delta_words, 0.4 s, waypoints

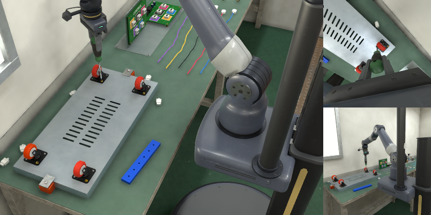R -234 871 1200, 0 100 0, -57 0 82, 31. Base. Camera 1049, 0 70 71, 100 0 0

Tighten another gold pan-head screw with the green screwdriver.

R right 1 up 6 ccw 34 close 10
